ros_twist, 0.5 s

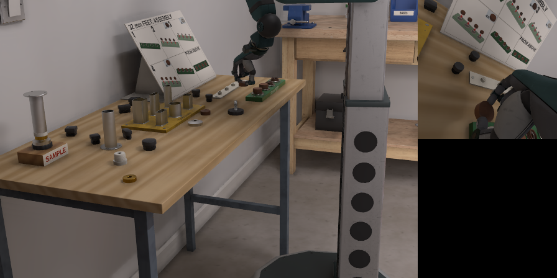R 282 -198 56, 0 0 -100, 71 -70 0, 15, tips 18 25 107, 17 67 108, 7 45 63. Base. Camera 8 1684 504, 20 -93 -32, -98 -20 -4

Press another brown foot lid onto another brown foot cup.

twist: {linear: {x: -0.089, y: -0.218, z: 0.000}, angular: {x: 0.01, y: 0.01, z: -0.60}}
gripper: {position: 0.000}
thumb: {thumb_x: 0.000, thumb_y: 0.000, thumb_z: 0.000}
index: {index_x: 0.000, index_y: 0.000, index_z: 0.000}
middle: {middle_x: 0.000, middle_y: 0.000, middle_z: 0.000}
cmd_vel: {linear: {x: 0.000, y: 0.000}, angular: {z: 0.000}}
